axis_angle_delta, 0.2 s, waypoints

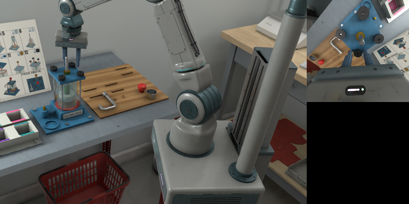R 469 -330 1050, 0 0 -100, 100 -9 0, 34. Base. Camera 406 967 1750, -17 -82 -55, -99 13 12

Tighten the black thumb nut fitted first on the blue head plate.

position: 0.0 0.0 0.0; rotation: -0.34 -0.49 -0.80 0.2
base: 0.0 0.0 0.0
